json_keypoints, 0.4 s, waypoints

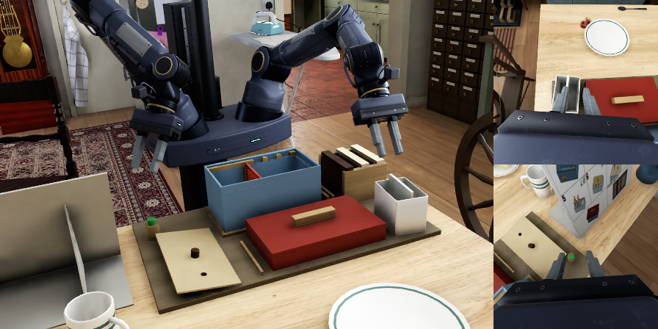R 492 -391 949, 26 -50 -83, -80 -59 10, 40. L 759 83 951, 59 -17 -79, -28 -96 0, 28. Camera 1518 -647 1364, -83 41 -39, 47 88 -7
{"right": {"points": [461.0, -331.7, 1048.6, 516.4, -373.3, 946.1, 468.4, -409.0, 952.3]}, "left": {"points": [688.9, 103.4, 1045.8, 752.7, 60.3, 950.7, 766.1, 106.4, 950.9]}}

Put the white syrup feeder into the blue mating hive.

{"right": {"points": [461.3, -331.5, 1048.5, 516.7, -373.1, 946.0, 468.6, -408.8, 952.2]}, "left": {"points": [705.4, 124.2, 980.9, 769.2, 79.9, 886.3, 783.0, 125.9, 886.2]}}
